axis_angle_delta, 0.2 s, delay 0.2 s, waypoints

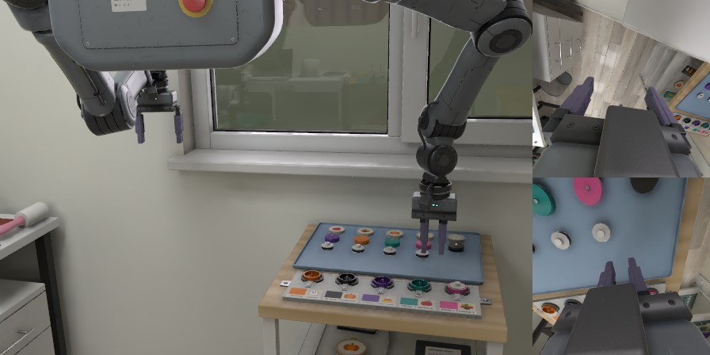R 382 -451 52, 0 0 -100, -17 -99 0, 26. L 599 229 264, 0 0 -100, 0 -100 0, 94. Base. Camera -943 -260 586, 95 13 -27, 12 -99 -4

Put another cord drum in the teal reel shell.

right position: 5.9 1.5 -1.3; rotation: -0.42 -0.67 0.61 0.8
left position: 0.0 0.0 0.0
base: 0.0 0.0 0.0
